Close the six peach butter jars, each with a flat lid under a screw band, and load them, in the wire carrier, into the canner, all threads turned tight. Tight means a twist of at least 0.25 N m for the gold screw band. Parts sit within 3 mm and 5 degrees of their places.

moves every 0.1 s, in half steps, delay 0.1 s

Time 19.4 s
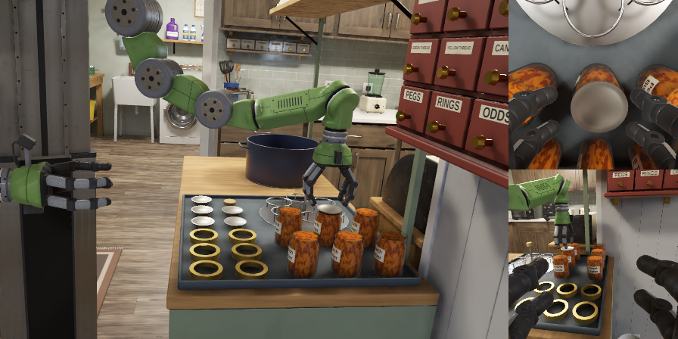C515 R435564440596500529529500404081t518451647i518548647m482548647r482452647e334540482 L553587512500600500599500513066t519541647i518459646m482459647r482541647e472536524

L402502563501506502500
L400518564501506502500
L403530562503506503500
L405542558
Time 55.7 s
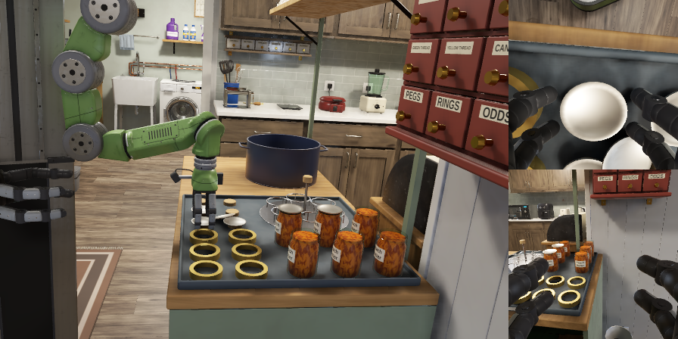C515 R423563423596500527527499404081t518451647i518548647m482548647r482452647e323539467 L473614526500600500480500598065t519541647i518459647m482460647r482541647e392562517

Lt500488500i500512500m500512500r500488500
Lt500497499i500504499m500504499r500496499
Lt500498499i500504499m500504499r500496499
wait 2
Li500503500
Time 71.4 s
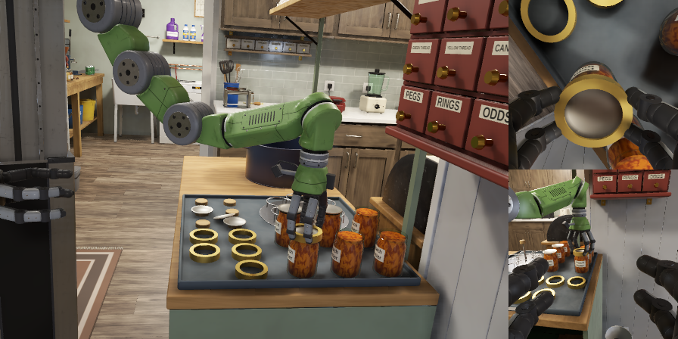C515 R423563423596500527527499404081t518451647i518548647m482548647r482452647e323539467 L536593469500600500550500586056t519536646i518464646m482464646r482536646e461542495

L493506504502616499500i502538487m502538487r502463488
L493506504501616502500i502538488m502538488r502463488
L494506502501618502500i502538487m502538487r502463487
L493506504500618500500i502538487m502538487r502463488
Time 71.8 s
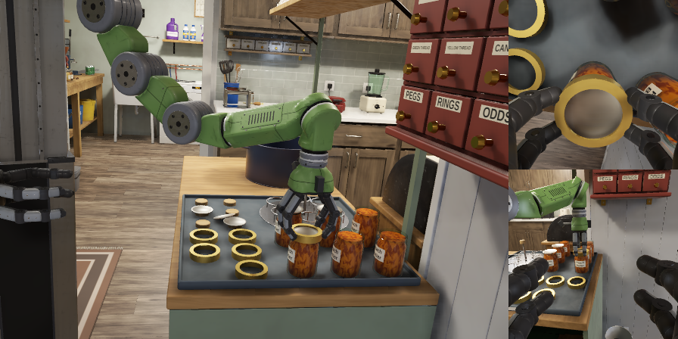C515 R423563423596500527527499404081t518451647i518548647m482548647r482452647e323539467 L536593469500600500600500507056t519536646i518464646m482464646r482536646e461541495

L493506504500618500500i502538488m502538487r502463488
L494506502500618500500i502538487m502538487r502463488
L491506502500618500500i502538487m502538487r502463488e523488509
L491506502500618500500i502538488m502538487r502463488e523488509
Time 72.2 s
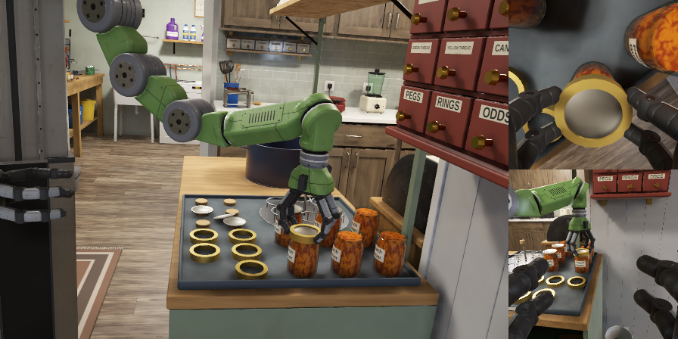C515 R423563423596500527527499404081t518451647i518548647m482548647r482452647e323539467 L536593469500600500577500436055t519536646i518464646m482464646r482536646e461540495

L493506501500616500500i502538487m502538487r502463488e525486508
L491506502500616500500i502538487m502538487r502463488
L491506502500616500500i502538487m502538487r502463488
L493506501500610500500i502538488m502538487r502463488
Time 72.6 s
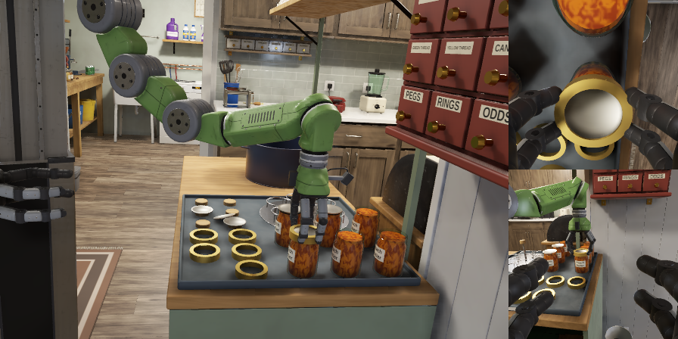C515 R423563423596500527527499404081t518451647i518548647m482548647r482452647e323539467 L536593469500600500490500401055t519536646i518464646m482464646r482536646e460540496

L491506502501586502500i502538487m502538487r502463488
L491506502501558502500i502538487m502538487r502463488
L491504502500530500500i502538487m502538487r502463488
L491504502i502538487m502538487r502463488
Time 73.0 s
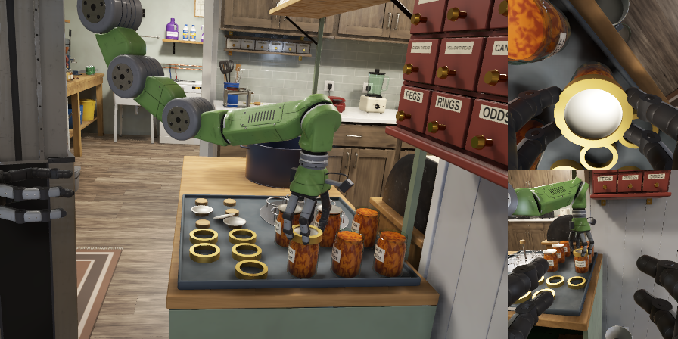C515 R423563423596500527527499404081t518451647i518548647m482548647r482452647e323539467 L536593469500600500441500419055t519536646i518464646m482464646r482536646e460539495

Li502538487m502538487r502463488
L491504502501502502500i502538487m502538487r502463488
Li502538487m502538487r502463488
Li502538487m502538487r503463488
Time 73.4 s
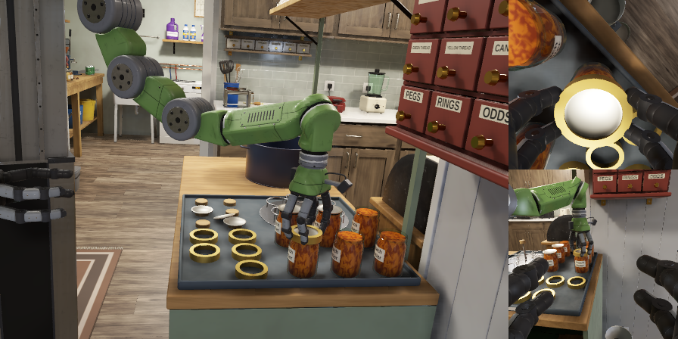C515 R423563423596500527527499404081t518451647i518548647m482548647r482452647e323539467 L536593469500600500437500422055t519536646i518464646m482464646r482536646e460539496

Rt500497500i500503500m500503500r500497500 L491502502500498500500i503538487m503538487r503463488
Rt500492500i500509500m500509500r500491500 L490492500500490500500i503538487m503538487r503463488
Rt500492500 L486478499501476502500i503538487m503538487r503463488
L479458494500450500500i503538487m503538487r503463488
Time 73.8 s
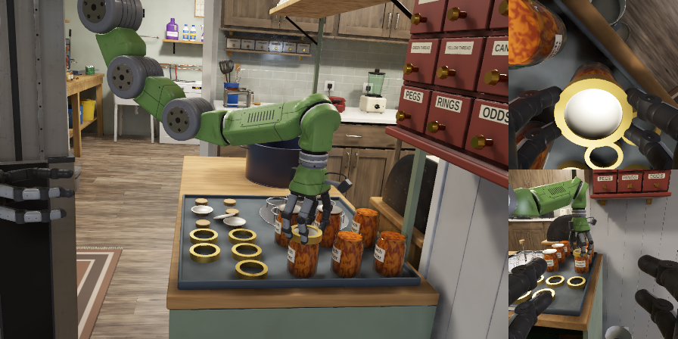C515 R423563423596500527527499404086t518448647i518551647m482551647r482449647e323539467 L535593469500600500440500420055t519536646i518464646m482464646r482536646e460539496

L472448492500424500500i503538487m503538487r503463488
L467452491500406500500i503538487m503538487r503463488
L465462490502398499500i503538487m503538487r503463488
L464468488501394502500i503538487m503538487r503463488
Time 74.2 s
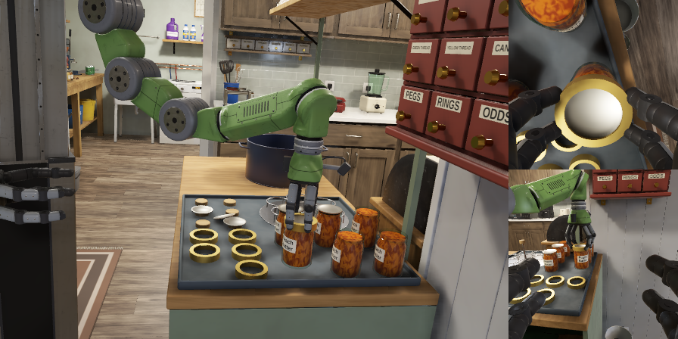C515 R423563423596500527527499404097t518443647i518557647m482557647r482443647e323539467 L530584467500600499498499400055t519536646i518464646m482464646r482536646e457540495

L463470486501392502500i503538487m503538487r503463488
L464470488501392502500i503538487m503538487r503463488
L464470488500394500500i503538487m503538487r503463488
L464470488500394500500i503538487m503538487r503463488
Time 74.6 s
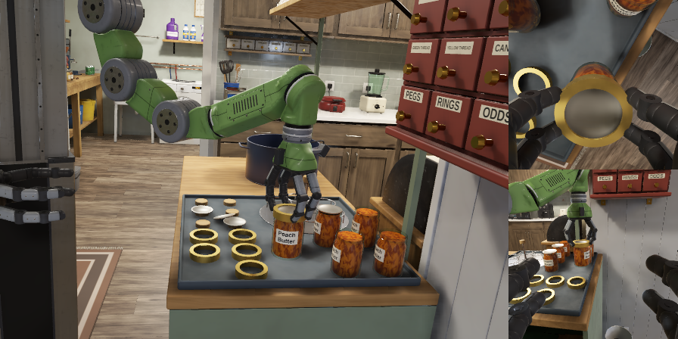C515 R423563423596500527527499404097t518443647i518557647m482557647r482443647e323539467 L525579464500600500564500423055t519536646i518464646m482464646r482536646e454541494

R496502498 L464470488501392502500i503538487m503538487r503463488
R508504504 L464470488501392502500i503538487m503538487r503463488
R526506512 L463470486500394503500i503538487m503538487r503463488
R550516523 L460470483497392503500i503538487m503538487r503463488
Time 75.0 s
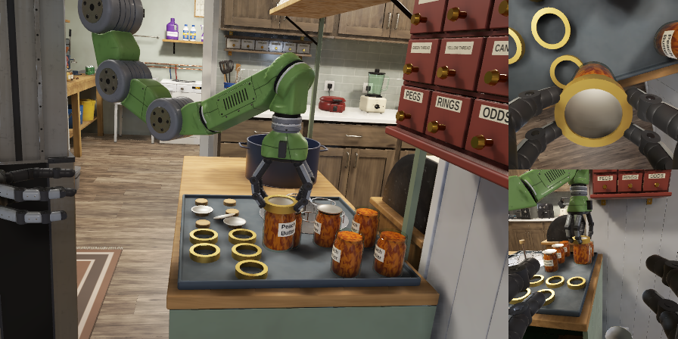C515 R426564424596500527527499404098t518443647i518557647m482557647r482443647e323540466 L518573461501600501600499503055t519536646i518464646m482464646r482536646e449537493

R570526535 L462470485498392501500i503538487m503538487r503463488
R583534541 L464472485501392502500i503538487m503538487r503463488
R587536542 L466472487501394502500i503538487m503538487r503463488
R591534541e550512466 L466472487500394500500i503538487m503538487r503463488
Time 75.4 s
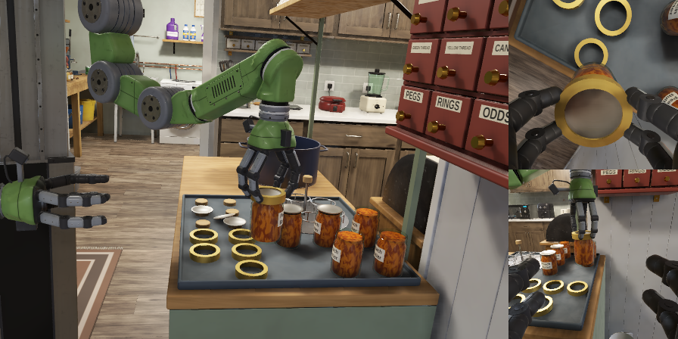C515 R440568430596500527527499404098t518443647i518557647m482557647r482443647e325542463 L512568458500600500574500567055t519536646i518464646m482464646r482536646e446533493

R592530543e564508468 L464472488500392500500i503538487m503538487r503463488
R594520542 L464470488498392501500i503538487m503538487r503463488
R596510540 L467472488498396501500i503538487m503538487r503463488
R593502537 L470476489500408500500i503538487m503538487r503463488
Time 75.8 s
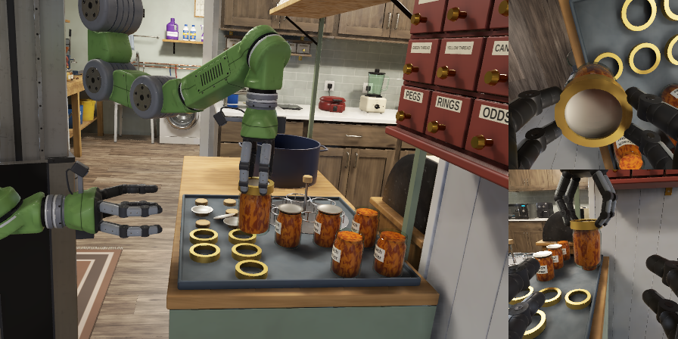C515 R464574441596500527527499404098t518443647i518557647m482557647r482443647e339546456 L505562455500600500492500600055t519536646i518464646m482464646r482536646e440526494

R586500532501500502500 L474480490501424502500t498474492i503538487m503538487r503463488
R563500523 L481486495501446502500i503538487m503538487r503463488
R537500514 L486490499500468500500i503538487m503538487r503463488
R514500504 L490494500500486500500i503538487m503538487r504463488
